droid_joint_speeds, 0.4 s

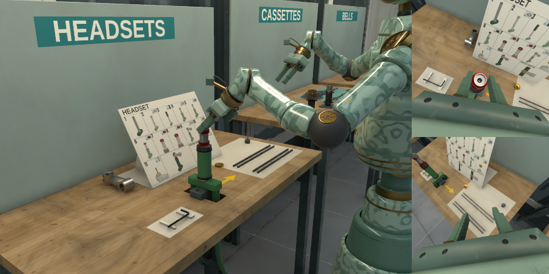R joints 44 54 -25 131 97 -99 -134, 459 -211 1115, 51 40 -76, 62 -79 0, 53. L joints 45 47 -35 104 63 -86 -122, 596 312 1033, 68 -3 -73, -4 -100 0, 34. Torso joints 381. Base. Camera 165 1318 1349, 37 -88 -30, -92 -39 -1

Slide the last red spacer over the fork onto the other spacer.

[0.00, 0.00, 0.00, 0.00, 0.00, 0.00, 0.00, 0.52, -0.11, -0.02, -0.03, -0.05, -0.15, 0.18, -0.05, 0.78, 0.000, 0.000, 0.000, 0.000]
